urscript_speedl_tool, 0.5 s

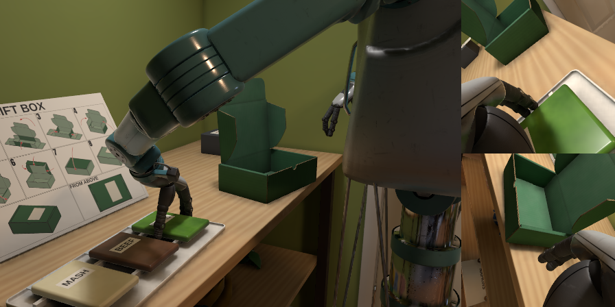R 357 238 1268, 17 98 3, -97 17 -16, 96, tips 15 -12 123, 22 107 124, 4 107 125. L -119 354 820, 0 100 0, -39 0 -92, 96, tips 16 12 123, 21 -106 124, 4 -106 126. Base. Camera 1181, 0 24 97, 100 0 0

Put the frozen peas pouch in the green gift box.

speedl(in_tool([0.000, 0.000, 0.000, 0.00, 0.00, 0.00]), a=5) # right
rq_move(0) # right
set_thumb([0.000, 0.000, 0.000]) # right
set_index([0.000, 0.000, 0.000]) # right
set_middle([0.000, 0.000, 0.000]) # right
speedl(in_tool([0.000, 0.000, 0.000, 0.00, 0.00, 0.00]), a=5) # left
rq_move(48) # left
set_thumb([-0.001, -0.020, 0.002]) # left
set_index([0.000, 0.019, 0.002]) # left
set_middle([0.000, 0.011, -0.001]) # left
set_base([0.000, 0.000, 0.000])
